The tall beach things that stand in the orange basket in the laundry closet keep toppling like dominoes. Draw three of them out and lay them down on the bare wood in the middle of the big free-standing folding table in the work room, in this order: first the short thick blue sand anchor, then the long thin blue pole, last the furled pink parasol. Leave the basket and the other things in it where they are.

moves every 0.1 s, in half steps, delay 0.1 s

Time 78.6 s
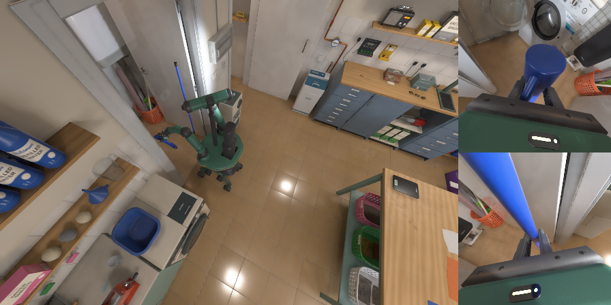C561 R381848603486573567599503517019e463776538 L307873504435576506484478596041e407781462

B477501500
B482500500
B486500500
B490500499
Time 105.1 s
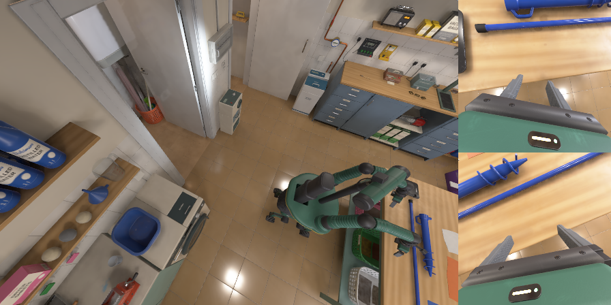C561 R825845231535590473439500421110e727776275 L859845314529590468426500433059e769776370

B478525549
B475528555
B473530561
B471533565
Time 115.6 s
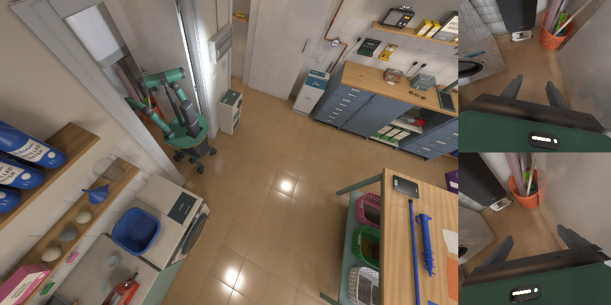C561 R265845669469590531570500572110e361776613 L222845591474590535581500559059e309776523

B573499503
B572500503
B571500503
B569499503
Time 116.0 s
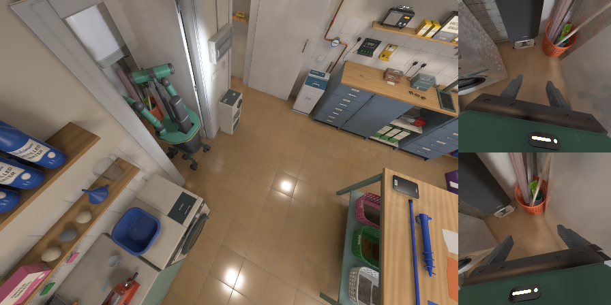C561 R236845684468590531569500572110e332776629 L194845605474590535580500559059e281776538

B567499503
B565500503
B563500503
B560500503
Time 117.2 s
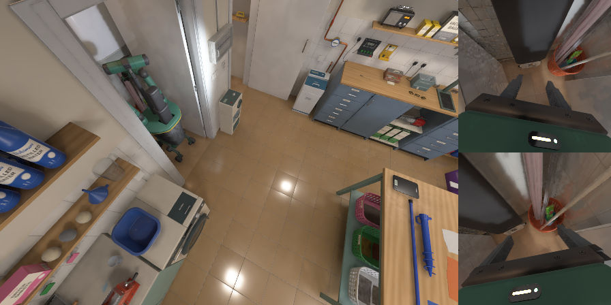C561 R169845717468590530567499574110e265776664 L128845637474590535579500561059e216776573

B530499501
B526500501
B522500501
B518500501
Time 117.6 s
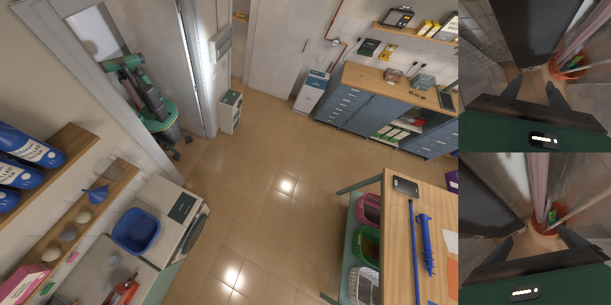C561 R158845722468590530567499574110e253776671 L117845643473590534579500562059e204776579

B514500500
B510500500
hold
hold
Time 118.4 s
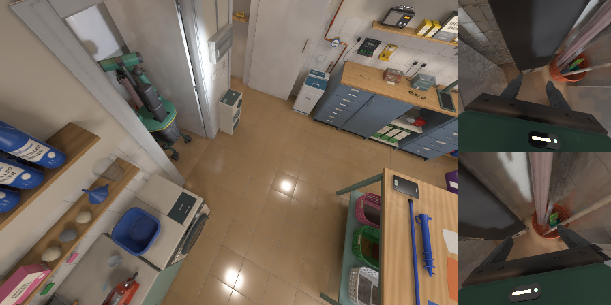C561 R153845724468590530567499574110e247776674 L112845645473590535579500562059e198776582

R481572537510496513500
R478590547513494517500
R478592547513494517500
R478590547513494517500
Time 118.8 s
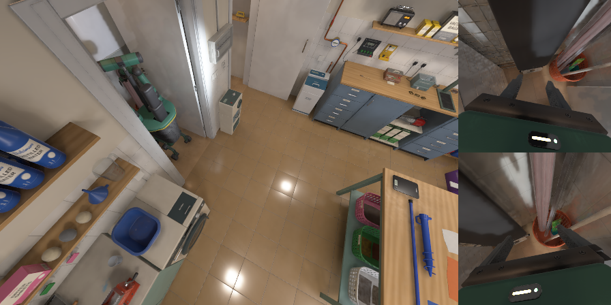C561 R149860732459584535565500576110e244776675 L112845645473590535579500562059e198776582

R478590547513494517500
R477590548513494517500
R478590550515494519500
R478590547515494519500
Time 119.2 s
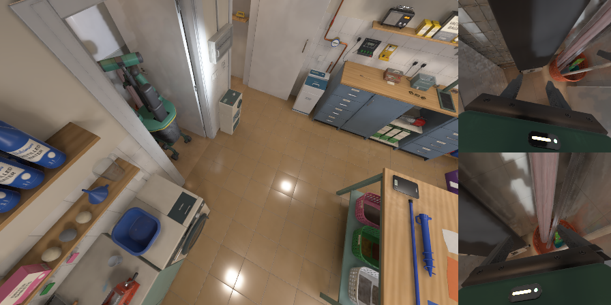C561 R143879742449576540562500579110e234780679 L112845645473590535579500562059e198776582

R478590547513496517500
R478590547512496519500
R477590548512496519500
R477588548512496519500
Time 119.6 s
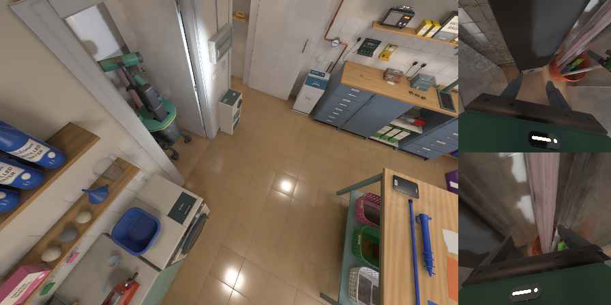C561 R138898752438565544559501581110e218791686 L112845645473590535579500562059e198776582

R475588547512498519500
R477588548512500519500
R475588550512500519500
R475586550510500520500
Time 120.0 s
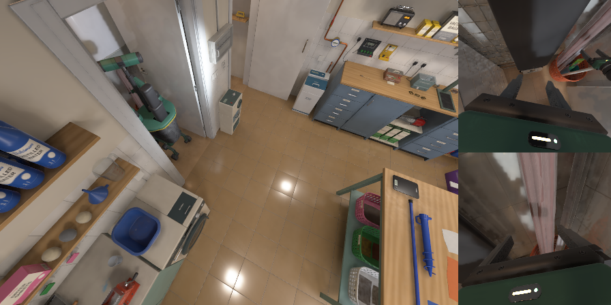C561 R133917762431554548558502581110e204810695 L112845645473590535579500562059e198776582

R474586548509502518500
R474586548509504518500
R474586548507504519500
R474588548507502519500
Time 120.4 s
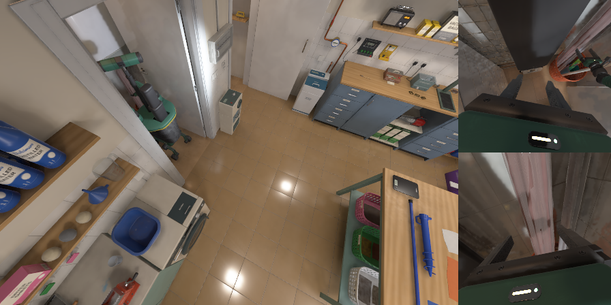C561 R126937773425540553559505581110e196841706 L112845645473590535579500562059e198776582

R475580547509502518500
R486550528
R497518510
hold
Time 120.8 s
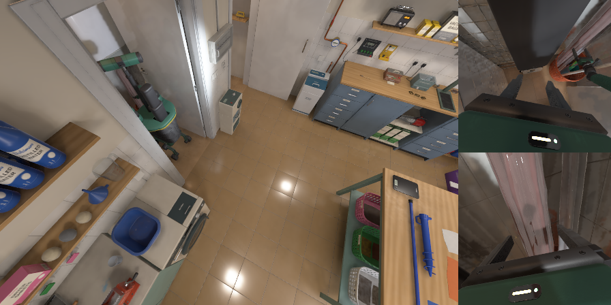C561 R122949780422531555559506580110e198859710 L112845645473590534579500562059e199776582

hold
hold
L502496499
R502494499e498502497 Le497510500
Re495502496 Le498522501
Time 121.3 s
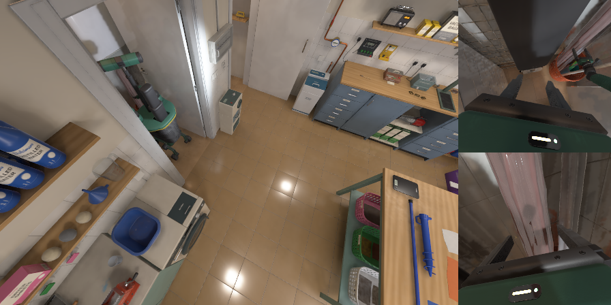C561 R123949780422531555559506580110e198860710 L112845645473590534579500562059e198776582

Re495502496 Le498532501
Re496504498 Le497534500
Re498504497 Le497532500
R499496498e499504498 Le496526501
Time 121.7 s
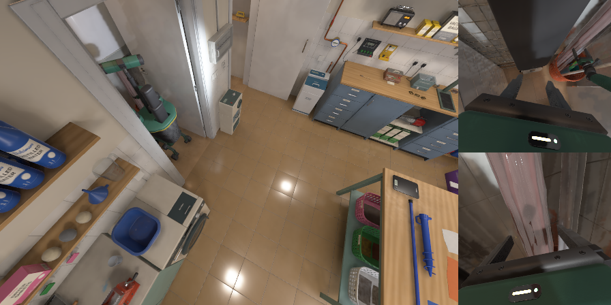C561 R123949780422531555559506580110e197860709 L112845645473590534579500562059e199782582

Re500504500 L502498499
hold
hold
hold
R479500516500500503500
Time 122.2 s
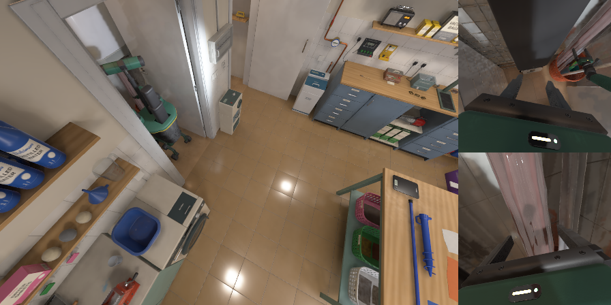C561 R123949780422531555559506580110e197860709 L112845645473590534579500562059e199785582

R459504532
R453506537
R456504534
R462502529
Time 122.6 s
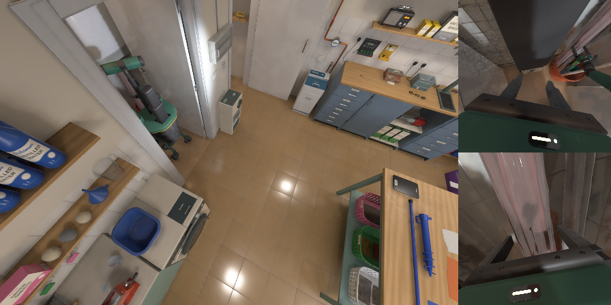C561 R116950785422531555559507580110e198866711 L112845645473590534579500562059e199785582

R467504526
R470504526
R475504527
R486502518500502500495
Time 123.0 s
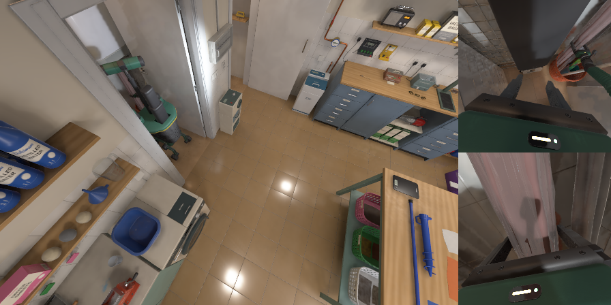C561 R108951790422531554559507581110e201877712 L112845645473590535579500562059e199785582

hold
R503498508
R505498509
R505498509499502498490
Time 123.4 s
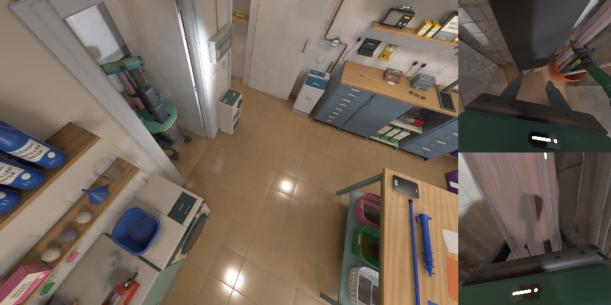C561 R105952791421530554558507581107e203881713 L112845645473590535579500562059e199785582

R505496509500502500490
R505496506500502500490
R504496505498502501490
R504496502498502501490
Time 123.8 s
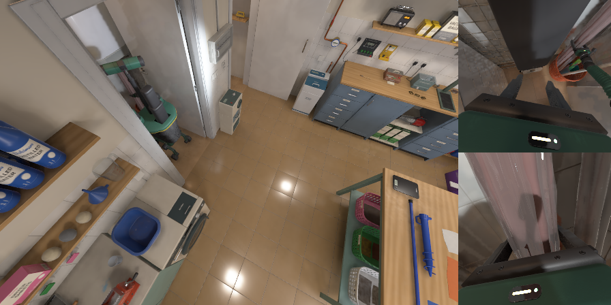C561 R105952792422530554558506581098e203882713 L112845645473590535579500562059e199785582

R504496502500502500490
R503496500499502498490
R503498500499502498490
R502498499500500500490
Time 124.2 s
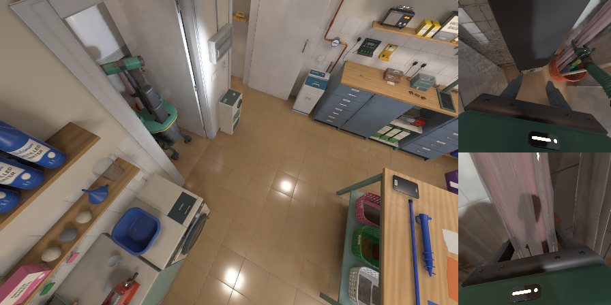C561 R106952792422531555559507580088e203881713 L112845645473590534579500562059e199785582

R502498499500500500490
R502498499500500500490
R502496496500500500490
R503492485501500502490
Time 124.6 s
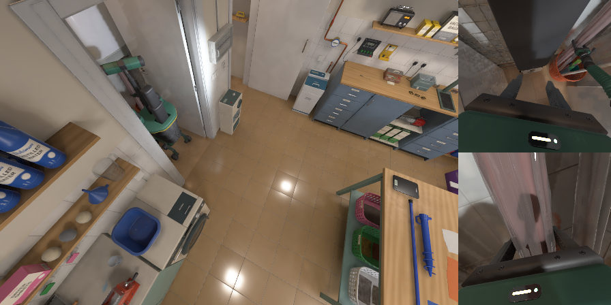C561 R106952792422531555559507580082e203882713 L112845645473590534579500562059e199785582

R504488469503500500490
R504486456506500501490
R499486450507498499500
R492486453510498497500
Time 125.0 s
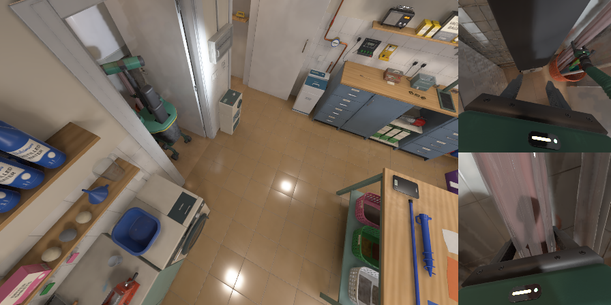C561 R107951787422528556560504580082e200876710 L112845645473590534579500562059e199785582

R482486461512498493500
R478484469518496491500
R478482479523496490500
R479484489524496492500
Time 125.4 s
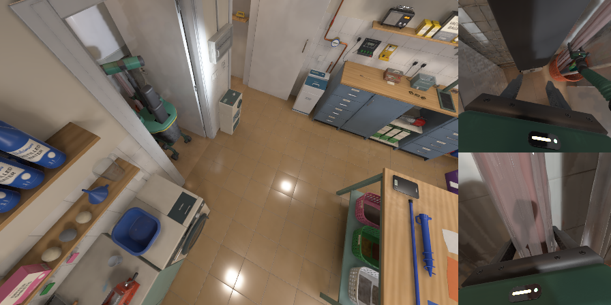C561 R104951779423527557558495581082e196874704 L112845645473590534579500562059e199785582

R482492493521498494500
R492498496516498495500
R501500494516498498500
R509500488511498501500
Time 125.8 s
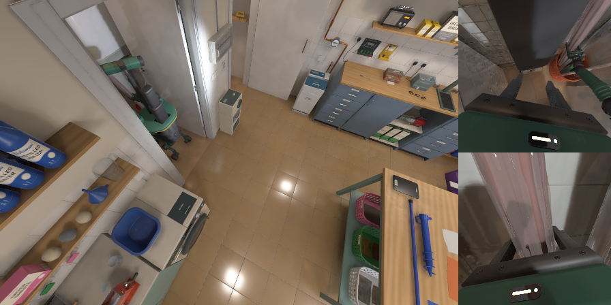C561 R101952778423522560556477580082e196881701 L112845645473590534579500562059e199785582

R517498479508500504500
R523492474505500506500
R522490473505500506500
R514488482
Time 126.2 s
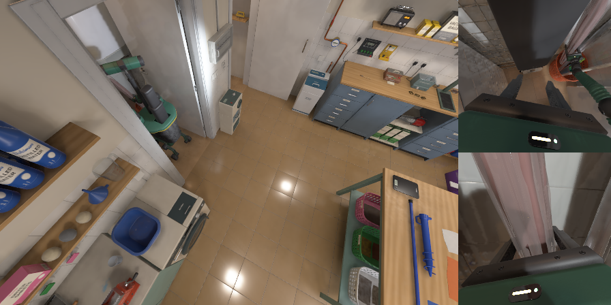C561 R104953775422515560555473579082e196883699 L112845645473590534579500562059e199785582

hold
hold
hold
hold
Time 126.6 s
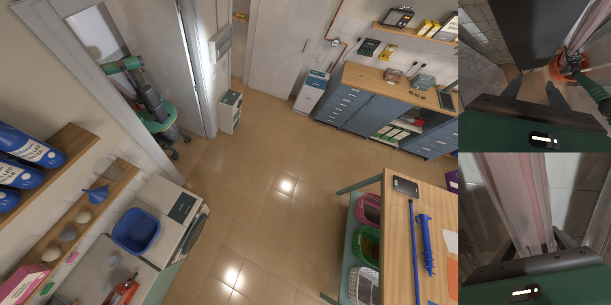C561 R105953773422514561556473578082e195882698 L112845645473590534579500562059e199785582

hold
hold
R502488499
hold
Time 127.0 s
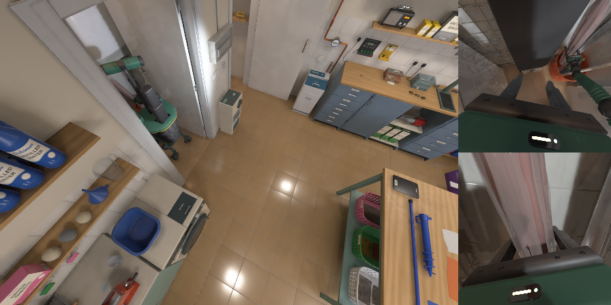C561 R105953773422514561556473578082e195882698 L112845645473590534579500562059e199785582

R502488499
R502488499503500500500
hold
hold
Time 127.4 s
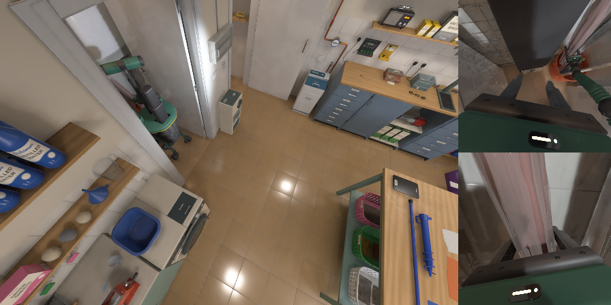C561 R105953773422514561556472578082e195882698 L112845645473590534579500562059e199785582

R508490478504498505500
R513488457506498508500
R517486444507498509500
R519482443509498508500
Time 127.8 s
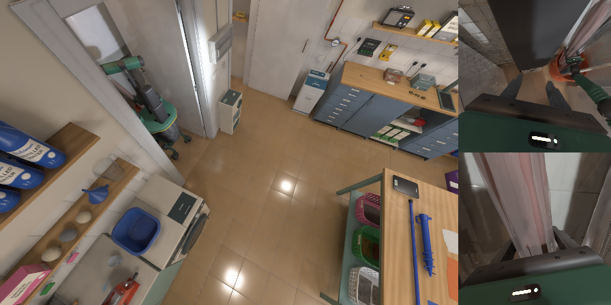C561 R106952769421510560556473578082e194882696 L112845645473590534579500562059e199785582

R522474440506498508500e481486459
R522464437505500509500e480472457
R522444440503502508500e477452457
R520428444505504506500e479434460
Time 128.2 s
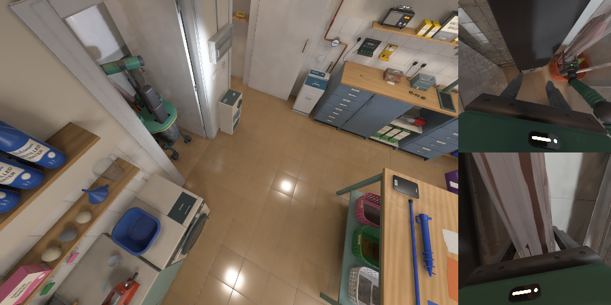C561 R111948755420501559557473578082e190876686 L112845645473590534579500562059e199785582

R518414451505504506500e482426461
R517408454506504508500
R517404454505502509500
R520400454505504509500
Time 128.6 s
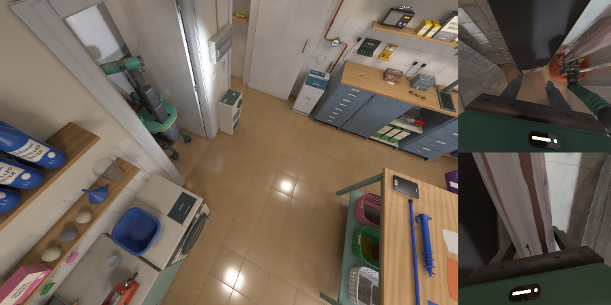C561 R114934746421498561559472575082e187864679 L112845645473590534579500562059e199785582

R521392456505504509500
R521388456506506511500e510416477
R523386457506506511500e516416485
R524388459505506509500e523416487
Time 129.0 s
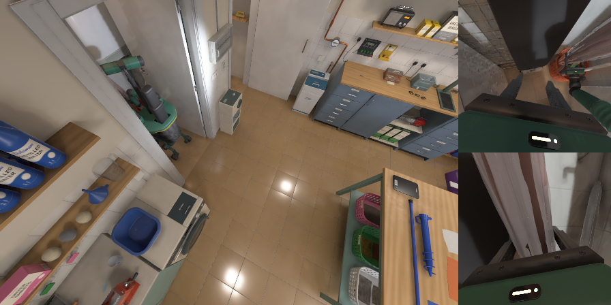C561 R119915737423493564563474573082e188845673 L112845645473590534579500562059e199785582

R525388460505504509500e528416484
R526386462505506509500e534416489
R527386464503506510500e541418494
R529386465503506510500e547420499
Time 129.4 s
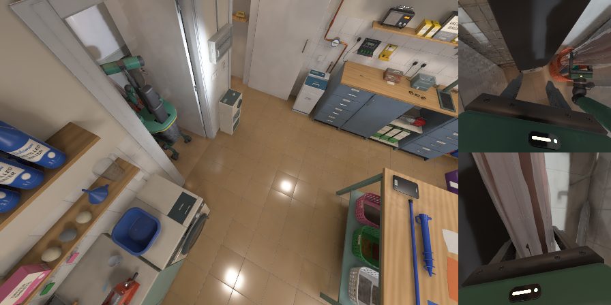C561 R124891727427488567568475569082e196822669 L112845645473590534579500562059e199785582

R530386467503504510500e552424495
R530384470503504510500e558426496
R534384472500506513500e562430498
R536392477500508513500e561440504
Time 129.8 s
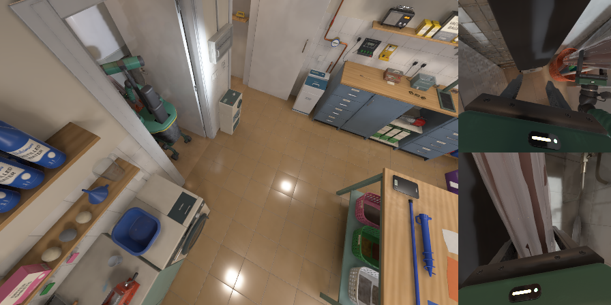C561 R129872721430485570571477567082e205809668 L112845645473590534579500562059e199785582

R525428486500504510500
R510466497
hold
hold
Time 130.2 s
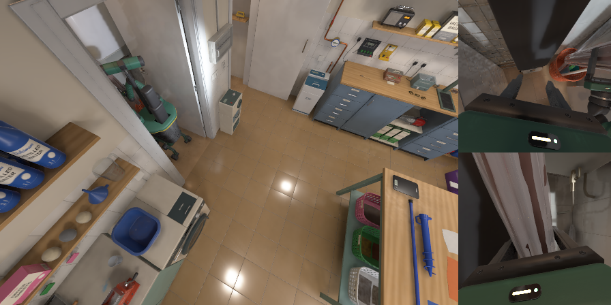C561 R134858718433481572574482564082e214800669 L112845645473590535579500562059e199785582

hold
hold
Re495506519
Re496504531
